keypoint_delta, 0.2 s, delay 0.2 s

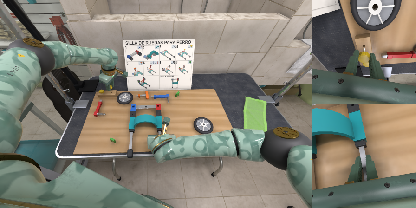R 20 570 268, -2 82 57, 100 0 4, 11. L -271 518 562, -24 97 9, -35 0 -94, 24. Base. Head 22 50. Camera 599, 0 77 64, 100 0 0

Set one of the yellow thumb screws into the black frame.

R500500500511501500489501499 L542484444511501537501501489 B500500500 E499500
